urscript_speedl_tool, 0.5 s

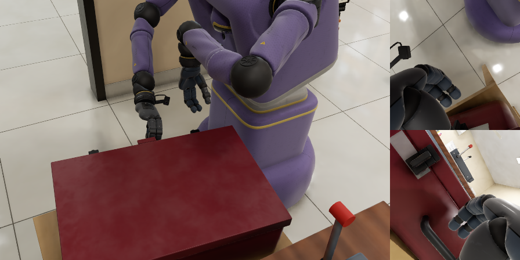R -91 789 842, -4 77 -64, 29 -60 -74, 45, tips 16 10 105, 26 71 106, 7 71 106. L 52 695 907, 39 60 -69, 44 -79 -44, 50, tips 16 -7 106, 26 -73 107, 7 -73 107. Camera 875, 3 66 75, 100 -5 0

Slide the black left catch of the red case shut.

speedl(in_tool([-0.003, -0.014, -0.047, 0.00, 0.00, 0.00]), a=5) # right
rq_move(116) # right
set_thumb([0.000, 0.000, 0.000]) # right
set_index([0.000, 0.000, 0.000]) # right
set_middle([0.000, 0.000, 0.000]) # right
speedl(in_tool([-0.001, -0.002, -0.004, 0.00, 0.00, 0.00]), a=5) # left
rq_move(100) # left
set_thumb([0.000, 0.000, 0.000]) # left
set_index([0.000, 0.000, 0.000]) # left
set_middle([0.000, 0.000, 0.000]) # left
